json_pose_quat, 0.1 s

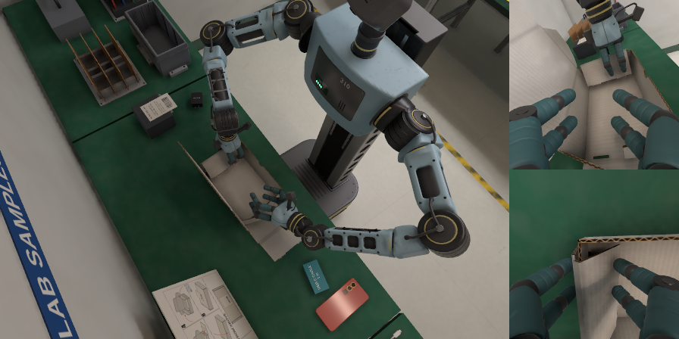R 422 -110 47, 0 0 -100, -5 100 0, 43, tips 19 -30 131, 19 29 130, -19 29 131, -19 -29 131. L 443 109 133, 21 -91 -34, -92 -7 -38, 41, tips 19 28 131, 19 -29 131, -19 -28 131, -19 29 131. Base. Camera 663 366 1102, -24 -32 -91, -83 56 2
{"right": {"position": [0.422, -0.110, 0.047], "rotation": [0.002, 0.024, -1.000, 0.000], "gripper": 0.043, "thumb": [0.019, -0.030, 0.131], "index": [0.019, 0.029, 0.130], "middle": [-0.019, 0.029, 0.131], "ring": [-0.019, -0.029, 0.131]}, "left": {"position": [0.443, 0.109, 0.133], "rotation": [0.254, 0.522, -0.633, 0.513], "gripper": 0.041, "thumb": [0.019, 0.028, 0.131], "index": [0.019, -0.029, 0.131], "middle": [-0.019, -0.028, 0.131], "ring": [-0.019, 0.029, 0.131]}, "base": [0.000, 0.000, 0.000]}

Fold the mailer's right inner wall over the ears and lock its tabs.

{"right": {"position": [0.422, -0.110, 0.046], "middle": [-0.019, 0.028, 0.131], "ring": [-0.019, -0.030, 0.130]}, "left": {"position": [0.441, 0.108, 0.124], "rotation": [0.389, 0.556, -0.556, 0.480], "index": [0.019, -0.028, 0.132]}}
